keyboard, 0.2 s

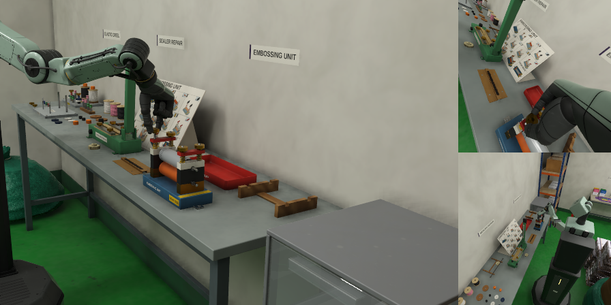R -220 335 1503, 0 100 0, 44 0 90, 11, tips 21 35 149, 21 77 150, 8 53 76, -14 52 68. Base. Camera 534, 1 26 96, 100 -3 0

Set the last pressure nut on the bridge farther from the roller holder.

> f4 x11
